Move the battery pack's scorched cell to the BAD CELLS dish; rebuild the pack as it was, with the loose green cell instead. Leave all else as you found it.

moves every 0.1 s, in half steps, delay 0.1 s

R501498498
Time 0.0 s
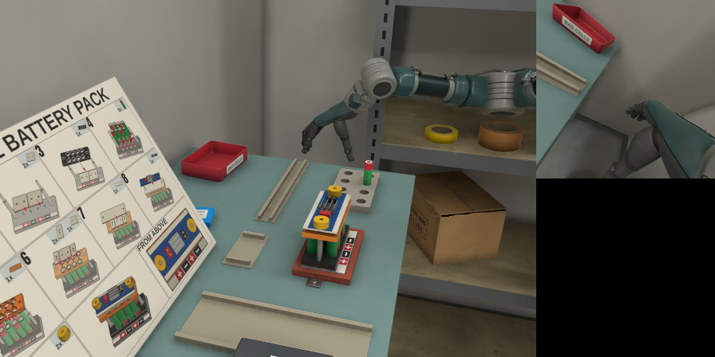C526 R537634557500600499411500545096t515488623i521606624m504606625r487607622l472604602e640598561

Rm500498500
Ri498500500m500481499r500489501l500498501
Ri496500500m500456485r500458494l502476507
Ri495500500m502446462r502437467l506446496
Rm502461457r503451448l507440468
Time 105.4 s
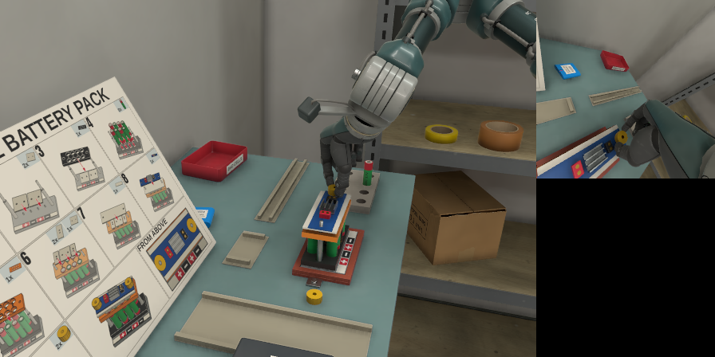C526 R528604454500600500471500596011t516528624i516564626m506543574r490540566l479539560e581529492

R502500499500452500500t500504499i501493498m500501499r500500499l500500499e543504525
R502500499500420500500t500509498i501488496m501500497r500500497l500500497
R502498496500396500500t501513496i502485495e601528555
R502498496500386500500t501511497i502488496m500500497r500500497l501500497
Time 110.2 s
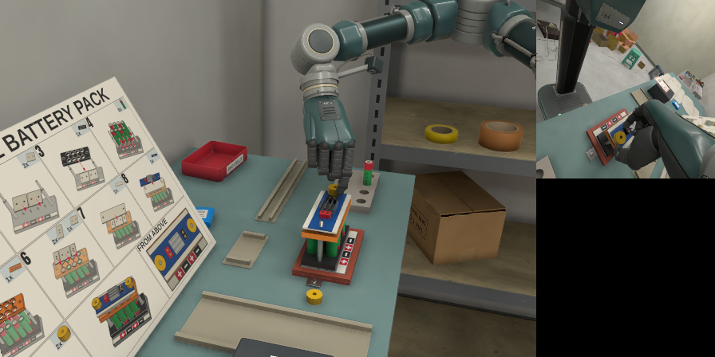C526 R528602454501600500507500400020t515522624i515572625m506543574r490540566l479539559e595541503

R501500494501614502500
R501498494501602502500
R499498496501588502500e554482502
R501498497501580502500
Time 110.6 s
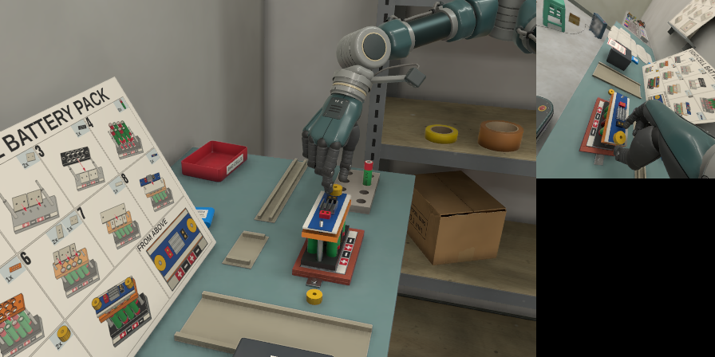C526 R528602454500600500437500422020t515522624i515572625m506543574r490540566l478539560e613540507

R502500496501576502500
R502500496500574500500e514496500
R502500496500574500500e503512505
R499500498500578500500e487524506
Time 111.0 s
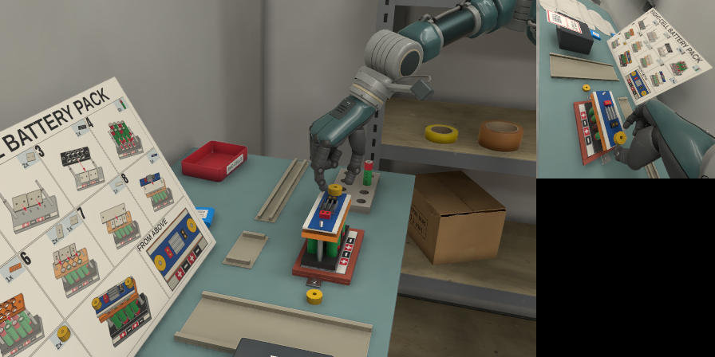C526 R528602454501600500407501464020t515522624i515572625m506543574r490540566l478539560e618536506

R499498498501586502500e469524504
R499496498501592502500
R499496498501602502500
R499498496501610502500
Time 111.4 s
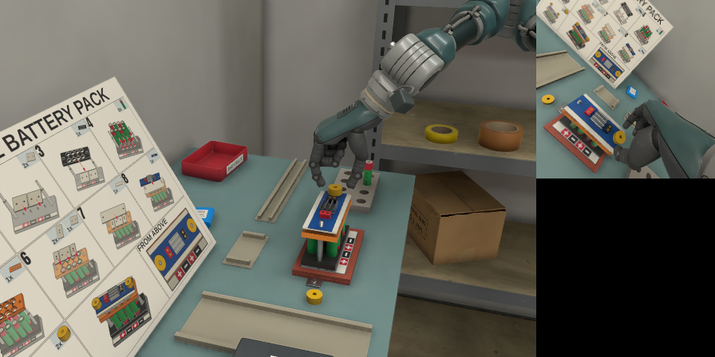C526 R528602454500600499403501523020t515522624i515572625m506543574r490540566l478539560e612539507

R499498496501616502500e383456450
R501498497503616501500
R502498499502598499500e409468445
R502500499502574499500
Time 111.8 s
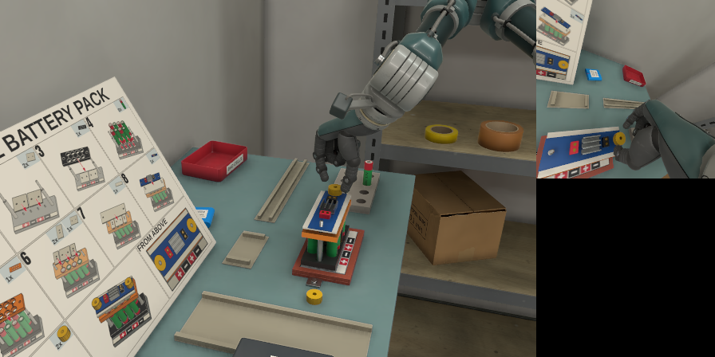C526 R528602454499600500447500585020t515522624i515572625m506543574r490540566l478539560e591531498

R502498499502544499500
hold
hold
hold
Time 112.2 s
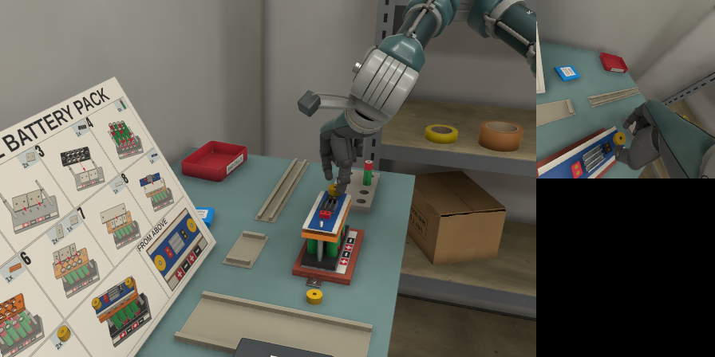C526 R528602454500600500471500596020t515522624i515572625m506543574r490540566l478539560e582529493

hold
R503508498t500501500i500498500
R503514498t500504500i500496500
R503514498i500496500
Rt500504500i500496500
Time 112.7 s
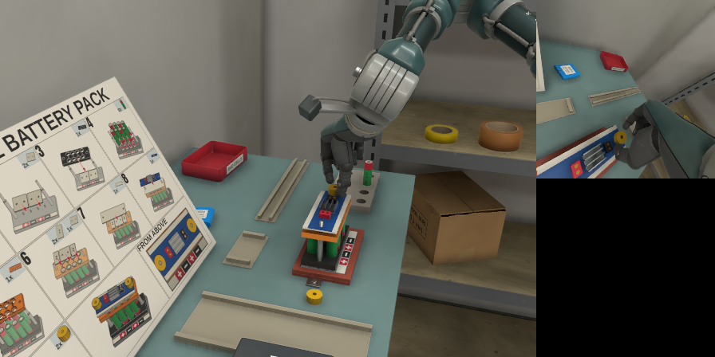C526 R528604454500600500471500596017t515525624i515569625m506543574r490540566l478539560e582529493

Rt500503500i500496500
R501500497500496500500t500503500i500496500
R501500497500478500500t500503500i500495500
R502500499500452500500t500503500i500495500
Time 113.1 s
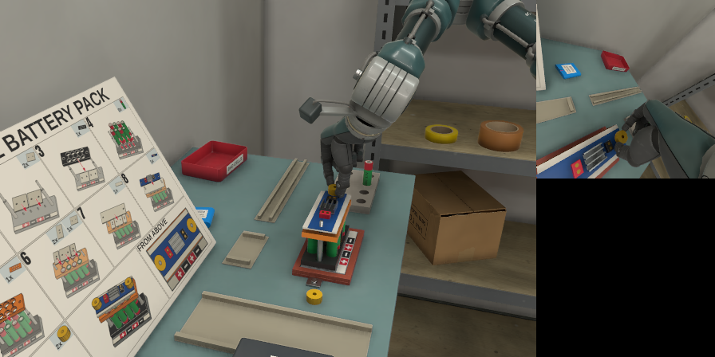C526 R528604454500600500466500594011t515529624i516565626m506543574r490540566l478539560e582530494

R503498498499420498500t500502500i500497499e575516544
R503498498499396498500t500506498i501494497m500500498r500500498l501500498
R502498496500386500500t501511497i502489496m500500497r500500497e620540557
R502500496498386501500t500512496i502487496m500500497r500500497l501500497
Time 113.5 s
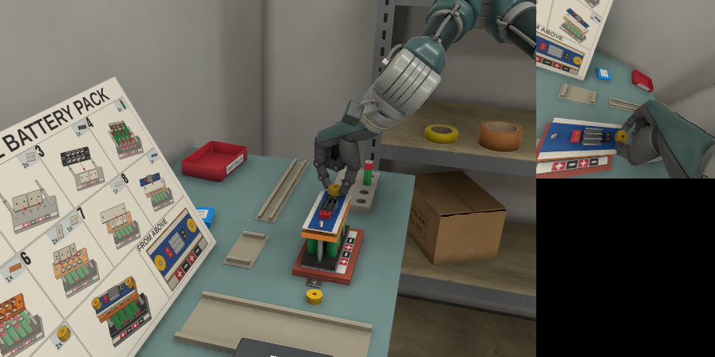C526 R528604454501600500422501562008t516530624i516563625m506544573r490540565l479539559e594533500

R501498497498394501500m500500497r500500497e603546532
R501500497498402501500i502487496m500500497r500500497l501500498
R502500496500410500500m500500497r500500497l500500498
R502500496500414500500m500500497r500500497l500500498
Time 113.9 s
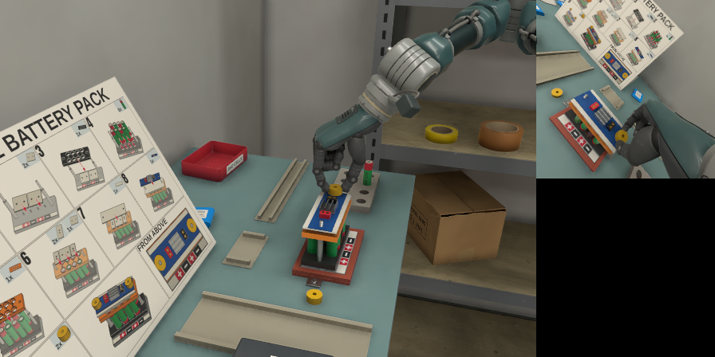C526 R528604454501600501401501487007t515532623i516563625m506544569r490540561l479539555e616543508

R502500496497418499500
R501500497497418499500t501510497m500500497r500501497l500501498e502530506
R501500497498416501500e484542506
R502500496500412500500t502511497m500500497l500501498e470552505
